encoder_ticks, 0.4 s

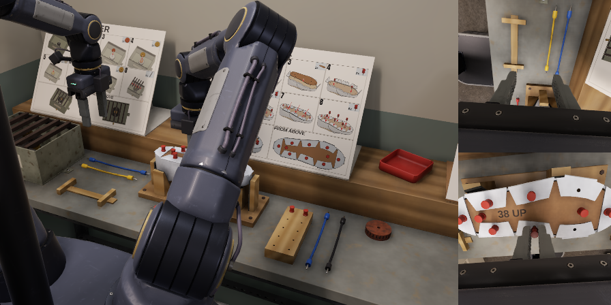R joints -16 52 19 80 -36 65 49, 505 11 142, 0 0 -100, 1 -100 0, 11. L joints 1 25 -5 91 -20 64 -85, 485 289 200, 0 0 -100, 100 1 0, 54. Torso joints 525. Base. Camera -352 -447 689, 80 35 -49, 40 -91 1
1868,2640,2266,2957,1637,2792,2600,11,2056,2334,1996,3081,1817,2774,1077,54,525,0,0,2048

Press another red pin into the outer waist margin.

1869,2644,2264,2959,1636,2785,2601,0,2056,2334,1996,3081,1817,2774,1077,54,525,0,0,2048
